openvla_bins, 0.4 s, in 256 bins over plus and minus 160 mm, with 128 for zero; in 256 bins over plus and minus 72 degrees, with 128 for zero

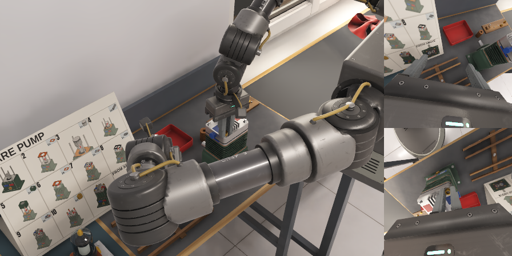R 92 8 1346, -1 74 67, -85 35 -39, 12. L -95 84 1290, -10 11 99, 99 -10 11, 94. Camera 1128, 0 -74 -67

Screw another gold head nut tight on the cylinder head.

128 128 128 128 173 168 22 128 128 128 128 128 128 218
